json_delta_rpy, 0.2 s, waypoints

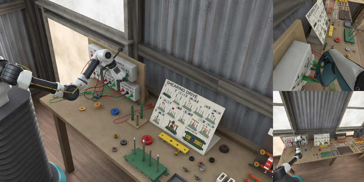R 534 -568 221, 51 9 -86, -36 -88 -30, 1, tips 17 34 106, 19 56 108, 7 45 62, -10 43 56, -22 41 51. Base. Camera -831 -1340 1271, 72 36 -59, 44 -90 0

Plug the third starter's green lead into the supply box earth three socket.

{"arm": {"position": {"x": 2.2, "y": 1.4, "z": 3.0}, "rotation": {"roll": -0.2, "pitch": -0.6, "yaw": 0.0}, "grip": 0.00, "thumb": {"thumb_x": 1.2, "thumb_y": 9.1, "thumb_z": -4.3}, "index": {"index_x": 1.3, "index_y": -8.0, "index_z": -4.6}, "middle": {"middle_x": 0.0, "middle_y": -0.5, "middle_z": 0.7}, "ring": {"ring_x": -0.2, "ring_y": -0.6, "ring_z": 0.1}, "little": {"little_x": 0.8, "little_y": -0.9, "little_z": 0.8}}, "base": {"forward": 0.2, "left": 0.0, "turn_left": 0.0}}
